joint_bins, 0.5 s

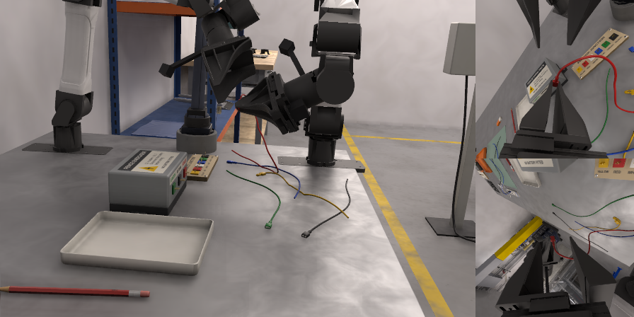R joints 89 8 99 41 137 -18, 203 65 1038, 74 34 -58, -65 13 -75, 48. L joints 7 -2 122 59 28 31, 255 116 1020, -10 -87 -48, -46 47 -76, 9. Camera 1118 141 1168, -96 -3 -28, -5 100 4

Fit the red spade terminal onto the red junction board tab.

127 142 121 120 137 117 163 131 131 128 127 125 129 0
